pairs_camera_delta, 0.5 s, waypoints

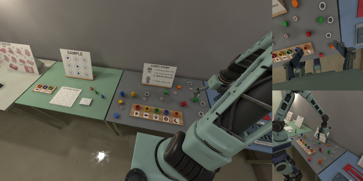R 456 50 643, 0 58 81, 98 16 -11, 120. Base. Camera 772, 0 -58 -81

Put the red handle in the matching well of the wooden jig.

position x=-46 y=+25 z=+127 rotation rx=+0.5 ry=+0.0 rz=-0.4 grip=-76
